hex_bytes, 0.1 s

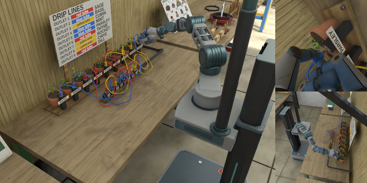R 4 783 1745, -84 47 28, -29 5 -96, 3, tips 0 -22 159, -17 0 123, 0 1 149, 23 0 94. Base. Camera 916, -1 58 82, 100 1 0

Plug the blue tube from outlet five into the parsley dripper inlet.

8137FF80A800800800FFF800800800800800800800800800800800800800800800
